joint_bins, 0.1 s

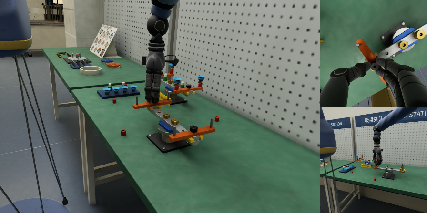R joints 98 50 -120 127 -69 -9 -72, 565 -278 131, -1 -1 -100, -57 -82 1, 12, tips 0 -18 176, 15 16 177, -15 16 178. Torso joints 832. Base. Camera 152 -1046 446, 46 80 -38, 88 -48 6

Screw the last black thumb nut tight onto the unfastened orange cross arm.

126 129 130 127 127 128 164 0 128 128 128 128 128 128 128 128 128 129 128 128 128
